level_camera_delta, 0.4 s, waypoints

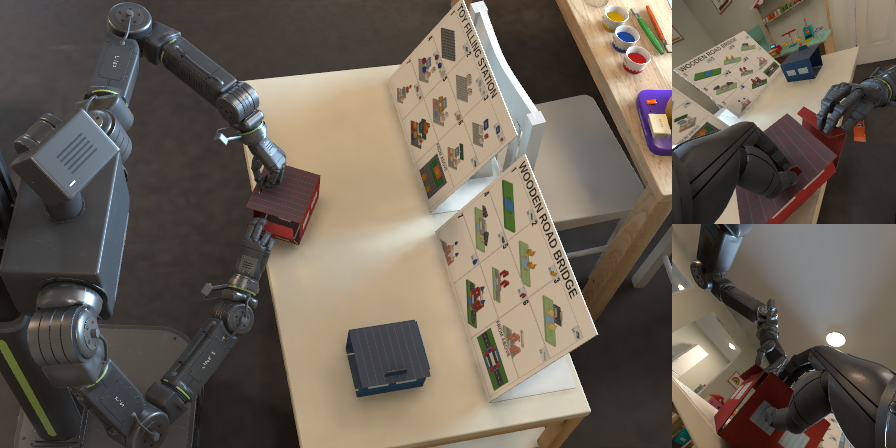R -56 1617 1046, 29 28 92, 8 -96 26, 32, tips 12 17 104, 20 62 105, 5 62 105, -8 34 55, -17 33 50. L -50 1581 1141, -13 97 -18, -90 -4 44, 0, tips 13 -31 104, 14 -41 104, 3 -40 104, -10 -38 101, -24 -40 92. Base. Camera 1680, 6 83 55, 100 -7 0

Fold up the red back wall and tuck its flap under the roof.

R502500503500500500499t500499501i500498500m500498499l500500500 L500503500500500500500t501475488i502510495m501505497r500501500l500500500 B500500500
